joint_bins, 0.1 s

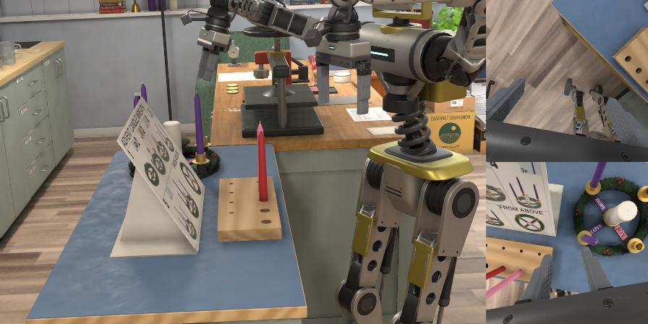R joints 130 70 -110 112 -84 90 47, 434 -332 1162, 31 -4 -95, -13 -99 0, 38. L joints -35 137 42 86 127 -90 26, 457 306 1203, 0 0 -100, 0 -100 0, 110. Torso joints 469. Base. Camera 1261 1358 1507, -46 -83 -30, -87 49 -4

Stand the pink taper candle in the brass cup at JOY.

127 118 129 134 130 125 144 89 128 128 128 128 128 128 128 255 128 128 128 128
